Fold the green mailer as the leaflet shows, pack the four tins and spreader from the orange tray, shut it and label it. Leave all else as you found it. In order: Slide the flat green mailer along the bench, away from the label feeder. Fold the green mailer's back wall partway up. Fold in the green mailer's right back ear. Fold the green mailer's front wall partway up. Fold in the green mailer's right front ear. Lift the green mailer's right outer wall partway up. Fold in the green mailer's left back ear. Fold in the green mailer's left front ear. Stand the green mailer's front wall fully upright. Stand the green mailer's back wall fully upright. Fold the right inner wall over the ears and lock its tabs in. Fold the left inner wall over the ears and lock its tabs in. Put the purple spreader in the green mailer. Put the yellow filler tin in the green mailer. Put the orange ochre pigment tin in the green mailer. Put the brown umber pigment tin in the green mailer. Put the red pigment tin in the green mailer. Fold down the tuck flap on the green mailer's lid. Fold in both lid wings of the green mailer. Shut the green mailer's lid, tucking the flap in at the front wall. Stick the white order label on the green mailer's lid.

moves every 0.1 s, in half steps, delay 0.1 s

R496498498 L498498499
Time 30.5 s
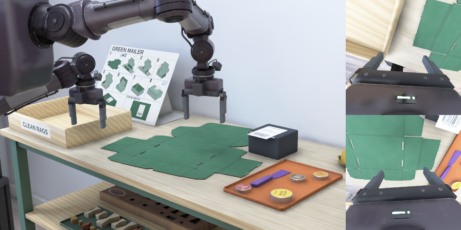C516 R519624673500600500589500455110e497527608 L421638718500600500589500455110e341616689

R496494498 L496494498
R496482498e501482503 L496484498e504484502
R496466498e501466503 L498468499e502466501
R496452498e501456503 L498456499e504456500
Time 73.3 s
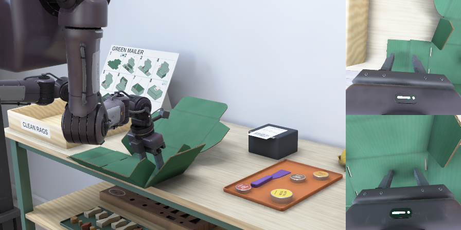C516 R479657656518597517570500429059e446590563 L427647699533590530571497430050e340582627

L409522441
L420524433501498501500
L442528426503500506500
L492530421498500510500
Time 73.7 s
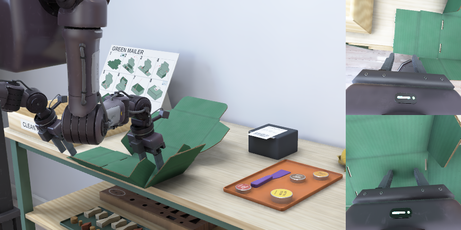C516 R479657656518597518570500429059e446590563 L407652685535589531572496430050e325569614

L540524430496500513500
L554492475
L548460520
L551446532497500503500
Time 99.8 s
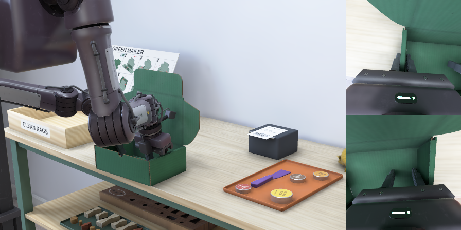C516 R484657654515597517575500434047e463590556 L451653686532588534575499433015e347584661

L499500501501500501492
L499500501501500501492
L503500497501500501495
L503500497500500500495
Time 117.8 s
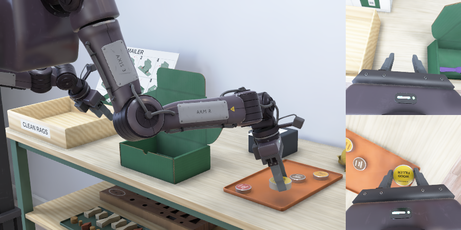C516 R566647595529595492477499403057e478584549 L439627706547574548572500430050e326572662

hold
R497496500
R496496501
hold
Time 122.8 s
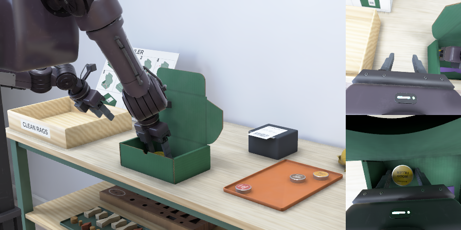C516 R484655682522595521572499430065e479582585 L439627706547574548572500430050e326572662

R499390470501504499500
R516404454504508499500
R545438431508514503500
R570474415510520507500e480516425
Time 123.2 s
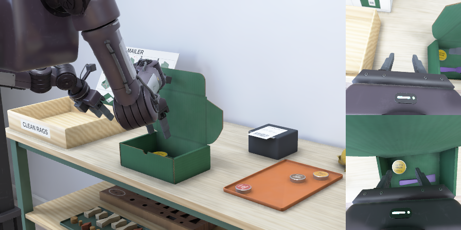C516 R485633675522595523569502428065e474586576 L439627706547574548572500430050e326572662

R580494408511522509500e477510425
R582498406511522509500e465508430
R579498406510522507500e457506444
R577498408508524506500e457504461
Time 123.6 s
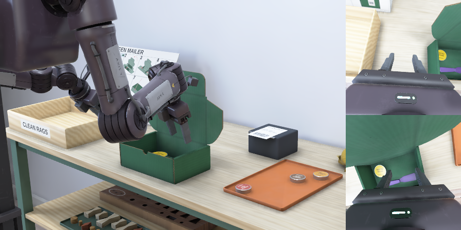C516 R503632655520594528555512418065e468589559 L439627706547574548572500430050e326572662

R577498410507524504500e464502474
R579500412504522501500e472500483
R584500418503524500500e490498490
R591504428500524500500
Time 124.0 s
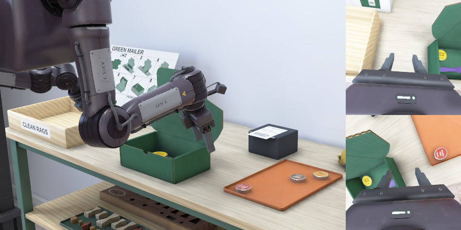C516 R520632636522593529540518410065e459590552 L439627706547574548572500430050e326572662

R602510456497524497500
R612514486494524497500
R615516503492522494500
R613518510490522493500
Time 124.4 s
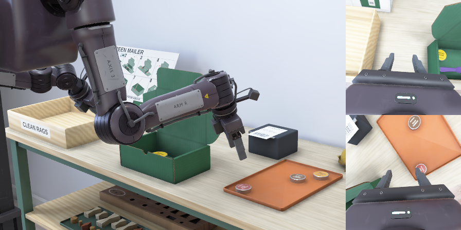C516 R543635628528594522523515404065e467588554 L439627706547574548572500430050e326572662

R612518511490522490500
R610516513490522487500
R612518511490522484500
R612518511492522483500
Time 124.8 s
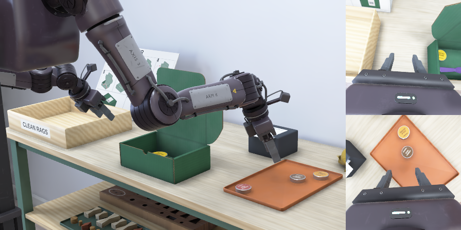C516 R569639631537592509507507401065e487582559 L439627706547574548572500430050e326572662

R606516511492522483500
R599514510492520483500
R568506506493512487500
R525498500496506493500
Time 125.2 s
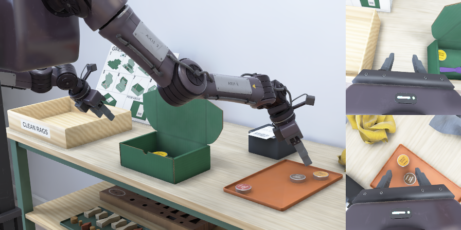C516 R591644634548588497492501400065e501571573 L439627706547574548572500430050e326572662

hold
hold
hold
hold
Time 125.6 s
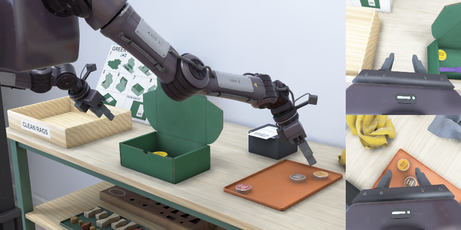C516 R593643633549587495491500400065e503569576 L439627706547574548572500430050e326572662

hold
R497498503
hold
hold
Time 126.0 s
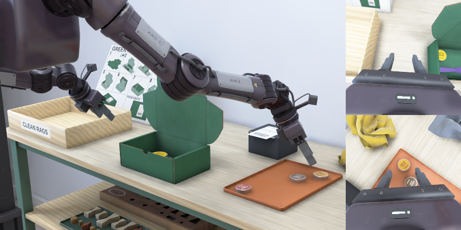C516 R593644634549587495491500400065e503568577 L439627706547574548572500430050e326572662

hold
hold
hold
hold
R497496500e504510496 Le501512504
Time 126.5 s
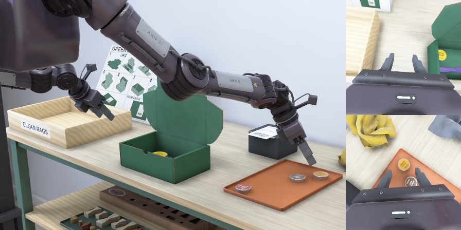C516 R593644634549587495491500400065e503568577 L439627706547574548572500430050e326572662

Re506520492 L499498499e499520504
Re503528492 Le499526501
Re502530493 L499496499e500530500
Re502534493 Le500536497
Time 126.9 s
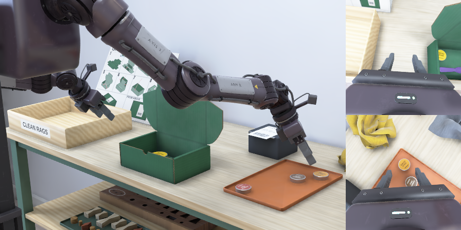C516 R593643634549587495491500400065e503573575 L439627706547574548572500430050e325576662

Re502536493 Le501540496
Re503538494 Le504544493
Re501538496 Le506548489
Re501536499 Le507548485
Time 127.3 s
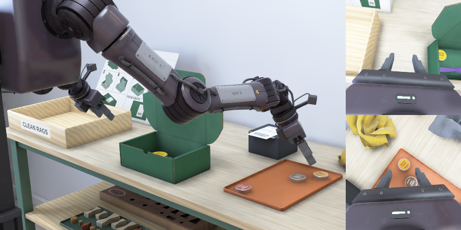C516 R593643634549587495491500400065e503581572 L439627706547574548572500430050e324584661

Re501532499 Le510546485
Re503526500 L499500499e512544483
R499500499e501522501 Le513538482
R499500499e501514501 Le511530486
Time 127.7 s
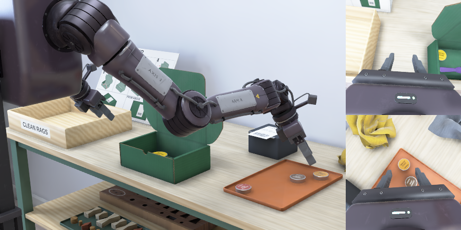C516 R593643634549587495491500400065e504589571 L439627706547574548572500430050e325593658

Re501508501 L499500499
hold
hold
hold
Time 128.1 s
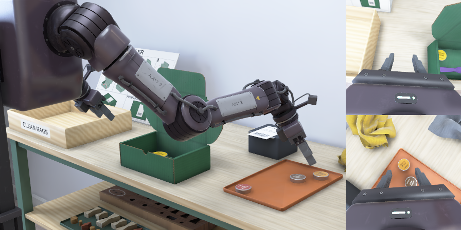C516 R593644634549587495491500400065e504592571 L439627706547574548572500430050e327597656

hold
R518528493500500500497
R537556489500500500491
R535554491
R523536497501500499489
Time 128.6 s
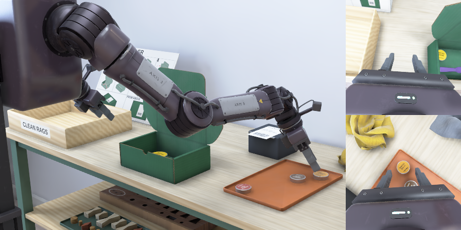C516 R597650633549587495491499400065e505589574 L439627706547574548572500430050e327597656

R510520499
R503510497
hold
hold
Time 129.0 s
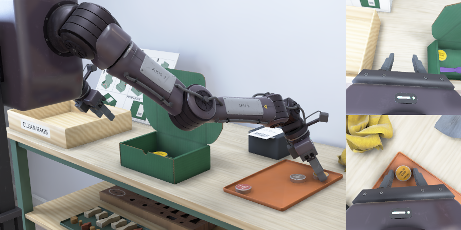C516 R601656633550587495491500400054e507587577 L439627706547574548572500430050e327597656

R499500499500498500485
hold
hold
hold
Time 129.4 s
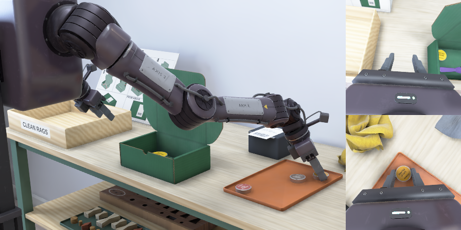C516 R601656633550587496492500400043e507587577 L439627706547574548572500430050e327597656

R497496497
R497486497
R497472497
R494454497
R492446494
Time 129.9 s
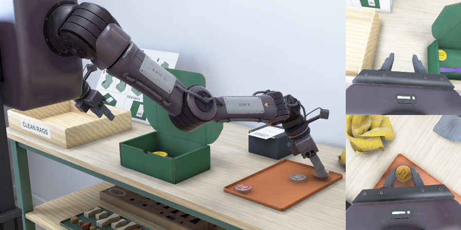C516 R601652632550587496492500400043e507587576 L439627706547574548572500430050e327597656

R493462493
hold
hold
hold
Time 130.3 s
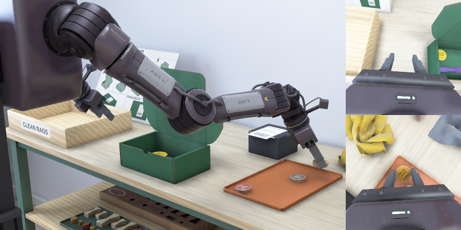C516 R600646631550587496492500400043e506588573 L439627706547574548572500430050e327597656

R465470495500496500500
R431442489500492500500
R405450483500486500500
R388474486500482500500
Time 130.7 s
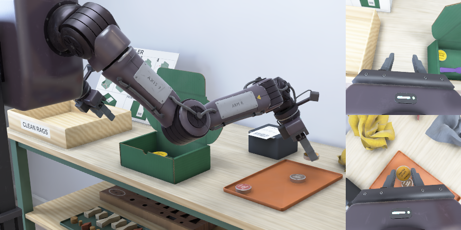C516 R591639630550587498496500400043e502593568 L440627706547574548572500430050e327597656

R380486489500480500500
R381486490499480501500
R383486491499480501500
R381486490500480500500
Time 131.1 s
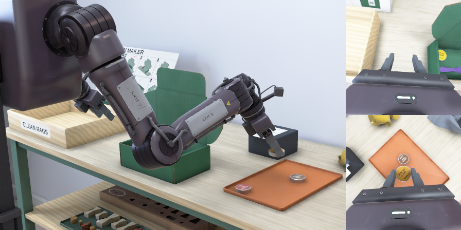C516 R565635628550587506511500401043e487604557 L439627706547574548572500430050e327597656

R380486489500480500500
R381486490499478501500
R381488496499478501500
R384490507500476500500
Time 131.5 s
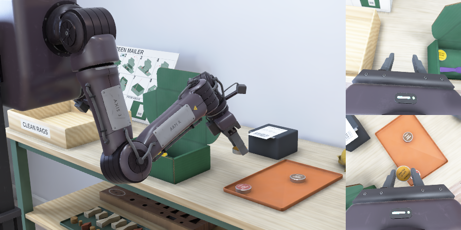C516 R539632626548587514527500404043e469610549 L439627706547574548572500430050e327597656

R396492540500474500500e482500493
R411496572499470501500e510502524
R424500594499468501500e525504543
R429502602501468501500
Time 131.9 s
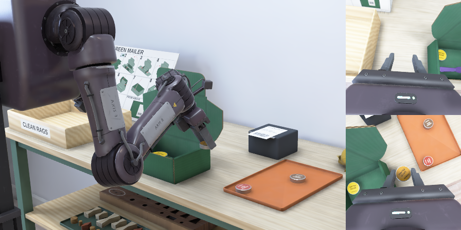C516 R518630637545587523546499411043e465610546 L439627706547574548572500430050e327597656

R431500601501468501500
R431504598501468501500
R441524588500472500500
R458552574500478500500
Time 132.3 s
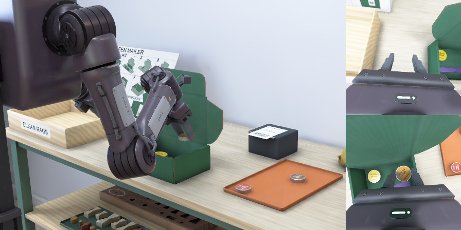C516 R503632660538587533566500425043e472610558 L439627706547574548572500430050e327597656

R484584549501486501500
R504602521
R511584503
R507552496
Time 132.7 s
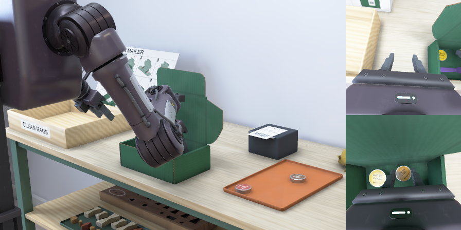C516 R500650669535587535572499430043e488604562 L439627706547574548572500430050e327597656

R500526494
R499512496500502500510
R499506499500500500508
hold
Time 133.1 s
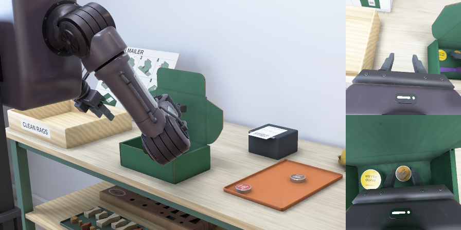C516 R501656669535587535572500430043e491601561 L439627706547574548572500430050e327597656

hold
hold
hold
hold
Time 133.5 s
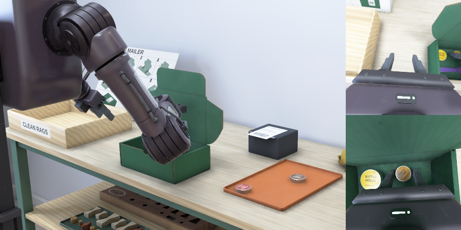C516 R501656669535587536572500431051e492601561 L439627706547574548572500430050e327597656

hold
hold
R500498497
R501498496
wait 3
R489448491
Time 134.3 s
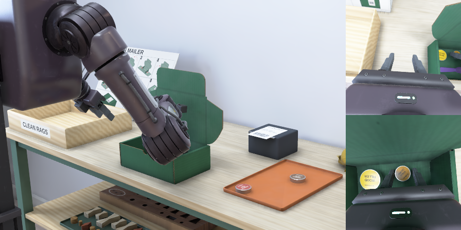C516 R501656669535587536572500431051e492601561 L439627706547574548572500430050e327597656

R483398483500500500503
R496388465499502501500
R518406446497506503507
R545446423487510501500
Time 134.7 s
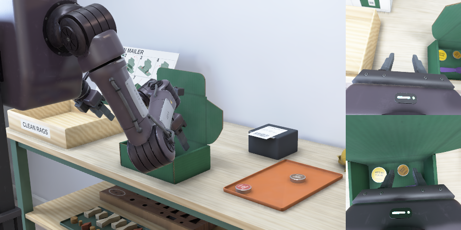C516 R499639665534587535572500430051e479608560 L439627706547574548572500430050e327597656

R568482406480512500507e416518515
R576496401480514500500e440510513
R579500401480514500505
R579502403482514501500
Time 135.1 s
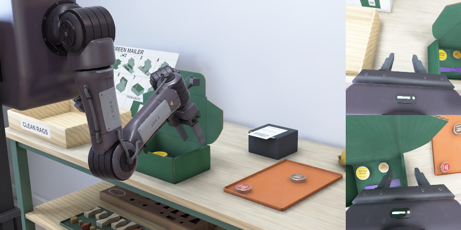C516 R512632647536591523566493425062e459613562 L439627706547574548572500430050e327597656

R583502410486514503500
R596508435491514503500
R609514463496514501500
R618520483501514501500
